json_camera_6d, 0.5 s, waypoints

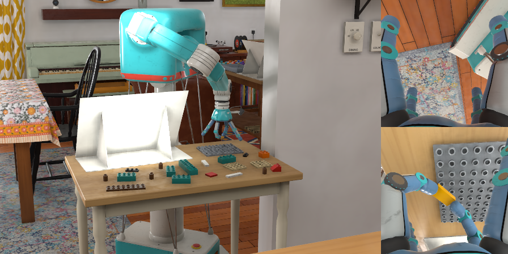R 130 44 2227, -1 97 23, -49 20 -85, 26, tips 0 -20 112, 87 0 116, 0 19 111, -86 0 117. L -95 209 2860, 5 98 17, 80 6 -59, 126, tips 0 73 123, 73 0 123, 0 -73 123, -73 0 123. Base. Camera 1339, 0 -97 -23
{"right": {"position": [0.130, 0.044, 2.227], "rotation": [0.874, 0.117, -0.472, -0.487, 0.199, -0.851], "gripper": 0.026, "thumb": [0.000, -0.020, 0.112], "index": [0.087, 0.000, 0.116], "middle": [0.000, 0.019, 0.111], "ring": [-0.086, 0.000, 0.117]}, "left": {"position": [-0.095, 0.209, 2.860], "rotation": [0.593, -0.173, 0.787, 0.804, 0.061, -0.592], "gripper": 0.126, "thumb": [0.000, 0.073, 0.123], "index": [0.073, 0.000, 0.123], "middle": [0.000, -0.073, 0.123], "ring": [-0.073, 0.000, 0.123]}, "base": [0.000, 0.000, 0.000]}

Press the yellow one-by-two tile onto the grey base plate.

{"right": {"position": [0.127, 0.055, 2.196], "rotation": [0.638, 0.184, -0.748, -0.770, 0.145, -0.621], "gripper": 0.011, "thumb": [0.000, -0.016, 0.109], "index": [0.088, 0.000, 0.115], "middle": [0.000, 0.014, 0.108], "ring": [-0.086, 0.000, 0.117]}, "left": {"position": [-0.095, 0.209, 2.861], "rotation": [0.595, -0.171, 0.785, 0.802, 0.064, -0.594], "gripper": 0.126, "thumb": [0.000, 0.073, 0.123], "index": [0.073, 0.000, 0.123], "middle": [0.000, -0.073, 0.123], "ring": [-0.073, 0.000, 0.123]}, "base": [0.000, 0.000, -0.001]}
